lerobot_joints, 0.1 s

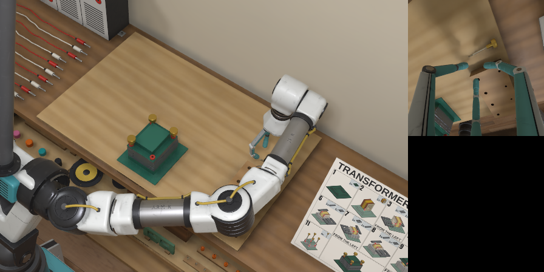R joints 130 61 -107 67 -77 98 -28, 645 -437 897, -1 7 -100, -83 -56 -4, 41, tips 0 -27 199, 23 14 200, -23 14 199. Torso joints 163. Base. Camera -334 -824 2343, 51 31 -80, 60 -80 6
{"j1.pos": 129.6, "j2.pos": 60.5, "j3.pos": -107.2, "j4.pos": 67.3, "j5.pos": -76.8, "j6.pos": 98.4, "j7.pos": -27.9, "grip.pos": 24, "thumb_x.pos": 0.0, "thumb_y.pos": -27.1, "thumb_z.pos": 199.4, "index_x.pos": 23.2, "index_y.pos": 13.8, "index_z.pos": 199.5, "middle_x.pos": -23.2, "middle_y.pos": 13.7, "middle_z.pos": 199.5, "t1.pos": 163.1, "forward.pos": 0.0, "left.pos": 0.0, "turn_left.pos": 0.0}

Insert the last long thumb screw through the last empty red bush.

{"j1.pos": 126.3, "j2.pos": 58.7, "j3.pos": -107.1, "j4.pos": 55.4, "j5.pos": -77.4, "j6.pos": 97.3, "j7.pos": -37.8, "grip.pos": 24, "thumb_x.pos": 0.0, "thumb_y.pos": -27.3, "thumb_z.pos": 199.5, "index_x.pos": 23.4, "index_y.pos": 14.1, "index_z.pos": 199.6, "middle_x.pos": -23.5, "middle_y.pos": 14.1, "middle_z.pos": 199.6, "t1.pos": 163.1, "forward.pos": -0.1, "left.pos": -0.1, "turn_left.pos": 0.0}
